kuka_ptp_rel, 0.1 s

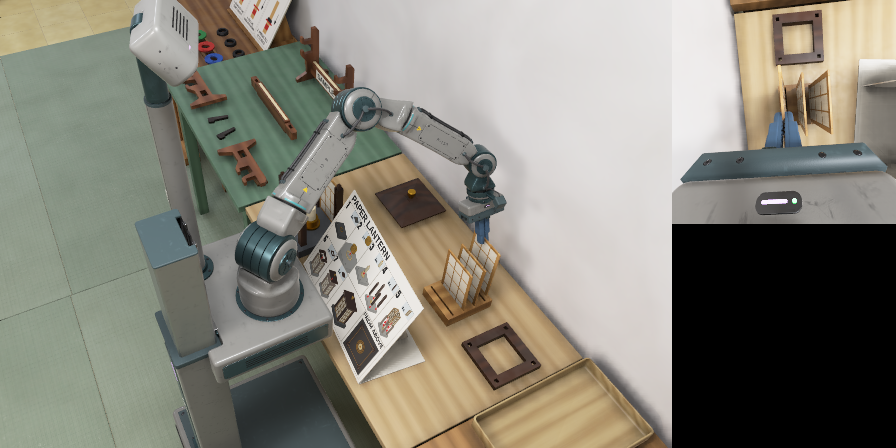R joints -30 55 -49 87 21 50 73, 639 -80 222, 0 -37 -93, -100 0 0, 3. Torso joints 596. Base. Camera -248 -878 1498, 32 59 -74, 89 -46 2

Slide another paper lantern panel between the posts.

PTP_REL {A1 -0.55, A2 -0.45, A3 -0.15, A4 0.11, A5 -0.27, A6 0.23, A7 -0.05}
GRIP(0.0)
